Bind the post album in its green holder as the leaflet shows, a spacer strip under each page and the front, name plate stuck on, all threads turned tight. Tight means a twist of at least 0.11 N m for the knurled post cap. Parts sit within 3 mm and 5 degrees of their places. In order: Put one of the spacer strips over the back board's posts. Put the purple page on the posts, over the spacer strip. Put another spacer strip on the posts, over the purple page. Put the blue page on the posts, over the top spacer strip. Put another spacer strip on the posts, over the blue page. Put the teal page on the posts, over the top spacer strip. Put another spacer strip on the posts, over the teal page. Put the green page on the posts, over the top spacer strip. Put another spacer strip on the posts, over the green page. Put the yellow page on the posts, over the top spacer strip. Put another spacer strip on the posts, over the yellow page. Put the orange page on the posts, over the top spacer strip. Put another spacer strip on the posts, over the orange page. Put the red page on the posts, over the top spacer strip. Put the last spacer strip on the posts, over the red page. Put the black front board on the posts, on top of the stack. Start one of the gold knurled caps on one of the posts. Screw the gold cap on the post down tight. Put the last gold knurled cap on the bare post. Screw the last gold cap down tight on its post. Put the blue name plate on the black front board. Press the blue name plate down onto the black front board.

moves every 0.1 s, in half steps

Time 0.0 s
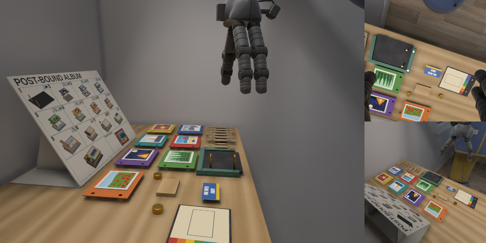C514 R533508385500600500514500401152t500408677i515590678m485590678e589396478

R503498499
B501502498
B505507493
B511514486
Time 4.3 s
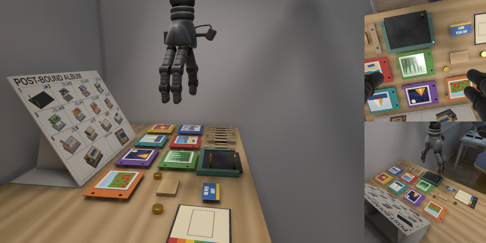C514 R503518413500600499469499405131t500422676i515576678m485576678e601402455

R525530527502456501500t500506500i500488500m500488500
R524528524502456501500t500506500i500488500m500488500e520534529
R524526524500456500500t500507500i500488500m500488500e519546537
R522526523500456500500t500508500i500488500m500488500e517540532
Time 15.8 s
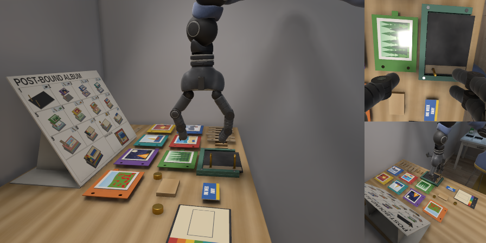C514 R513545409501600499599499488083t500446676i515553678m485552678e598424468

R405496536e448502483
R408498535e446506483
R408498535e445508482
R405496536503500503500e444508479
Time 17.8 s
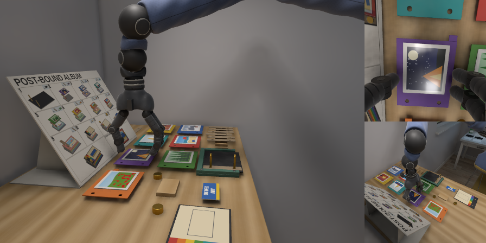C514 R467562426500600500599500488083t500446676i515553678m485552678e565434457

R502520496
R502510496
R502504496
hold
hold
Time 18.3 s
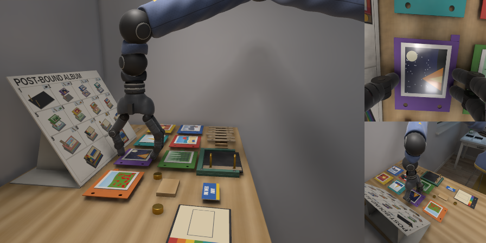C514 R467564426499600500599501488083t500446676i515553678m485552678e564436458

Rt500505500i500495500m500495500
hold
Rt500505500
Rt500505498i500495500m500495499
Rt500505497i500495499m500495498
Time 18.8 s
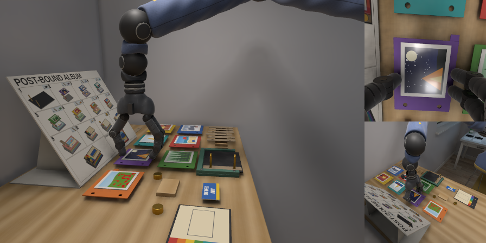C514 R467564426500600500599500488077t500450676i515550678m485549678e564436458

Ri500495498m500500501
Rt500504500i500499500m500495500
Rt500507501i500497501m500493500
Rt500510501i500494501m500490500
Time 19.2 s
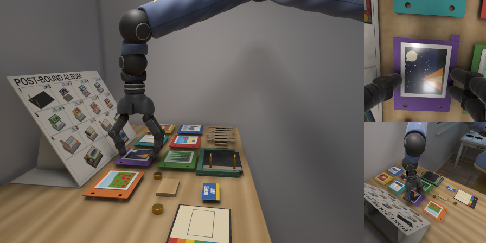C514 R467564426500600500599500488076t500451674i515550677m485550677e564436458

Ri500493500m500490499
R501496498t500510499
R501484498
R502466496m500490499
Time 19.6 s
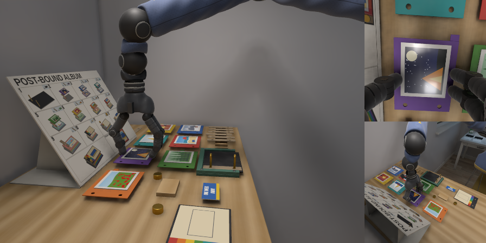C514 R467562426500600500599500488075t500451676i515549678m485549678e564436458

R503450497e508474493
R519444497
R544448495
R571460497
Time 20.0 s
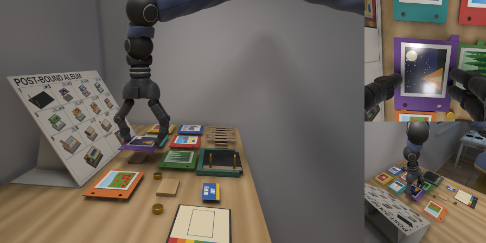C514 R473552426499600500599501488075t500451676i515549678m485549678e571429458

R594478496
R605490496e579496535
R607496495e579498533
R608496494e582502532
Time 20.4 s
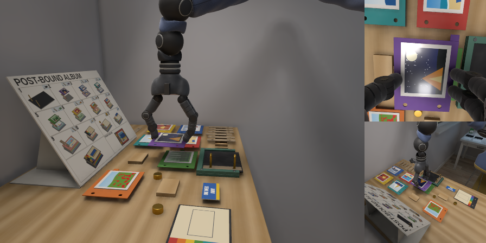C514 R492550426498600500599502488075t500451676i515549678m485549678e588427466

R610498494
R607498495
R601498495
R592500495e574510520
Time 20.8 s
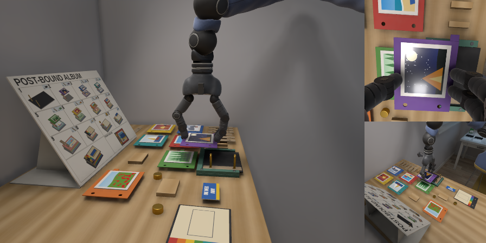C514 R515550425498600500599502488075t500451676i515549678m485549678e608429473

R581500495e565512516
R566500494e553518515
R550504496e541516512
R534504498
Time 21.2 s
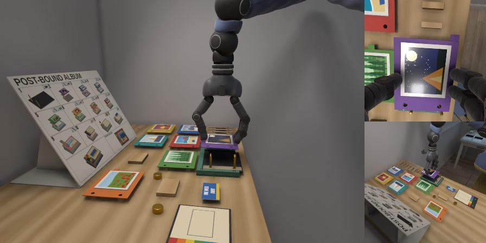C514 R530551425499600500599501488075t500451676i515549678m485549678e620432476

R517500497
hold
R499496497501498498500
hold
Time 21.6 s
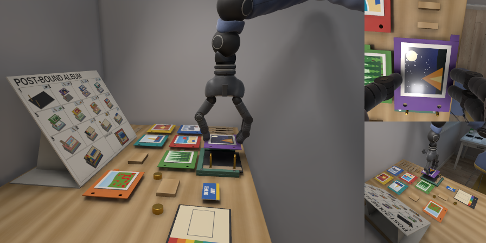C514 R531551425500600500599500489075t500451676i515549678m485549678e621432476

hold
R499498487
R500498476501500498500
R498498471
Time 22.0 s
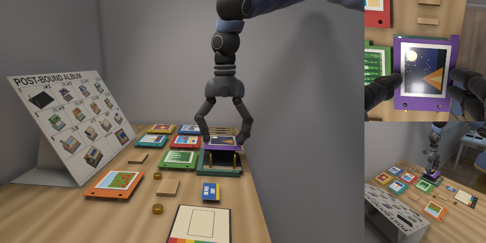C514 R531551422500600500599500489075t500451676i515549678m485549678e619431476

R498498471501500498500
R498498475
R499498482498500499500
R500500489
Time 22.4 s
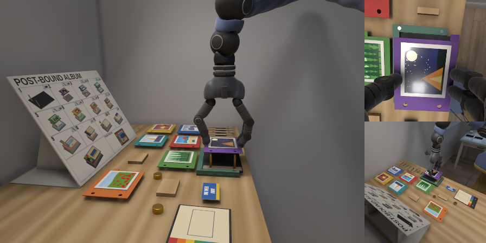C514 R531552418501600500599499489075t500451676i515549678m485549678e615430475

R500502496
R499504497
R501504498
R502506496
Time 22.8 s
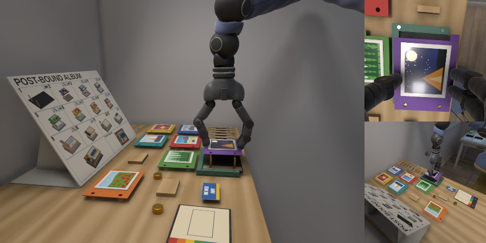C514 R531553418501600500599499489075t500451676i515549678m485549678e614431475

R502506496
R501506498
R501506498
hold
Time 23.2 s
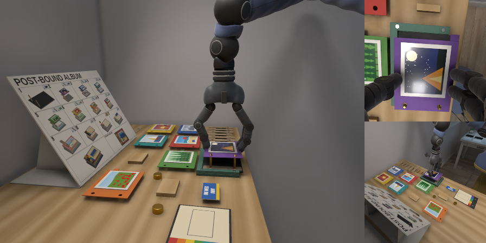C514 R531555418501600500599499489075t500451676i515549678m485549678e614432475

hold
R499498497
hold
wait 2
R502510496e496504500
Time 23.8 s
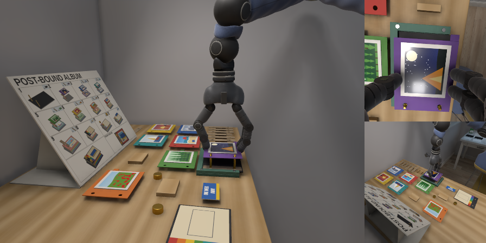C514 R531555418501600500599499489075t500451676i515549678m485549678e614432475

R502524496
R502530496
R501524498
R501512498
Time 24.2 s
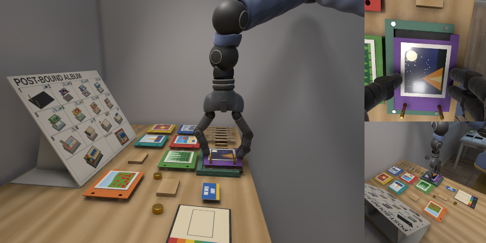C514 R531561418501600500599499489075t500451676i515549678m485549678e611435476

hold
hold
hold
Rt500508499i500495500m500492499
Rt500503500i500498500m500497500
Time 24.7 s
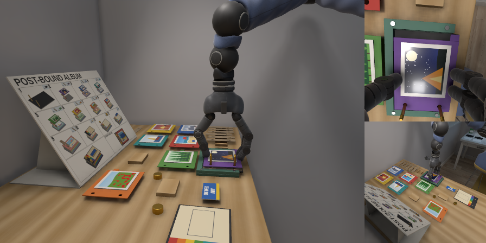C514 R531562418501600500599499489075t500451676i515549678m485549678e611435476

Rt500499501i500501500m500501500
Rt500497501i500502500m500502500
Rt500496501i500504500m500504500
Rt500495500i500503500m500503500
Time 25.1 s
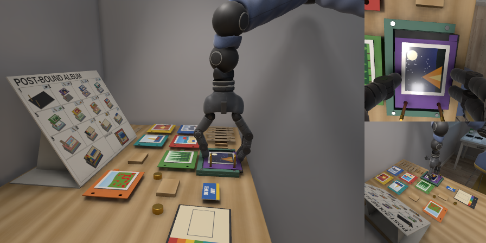C514 R531562418501600500599499489079t500449677i515551678m485551678e611435476

hold
hold
R501494498
R503478503
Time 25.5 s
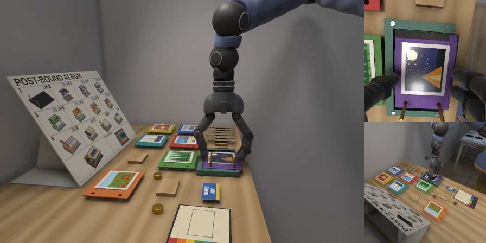C514 R531562418501600500599499489084t500446677i515552678m485552678e611435476

R502462514
R507464543e548498506
R511476573e561508510
R514488592500502500500e568520515
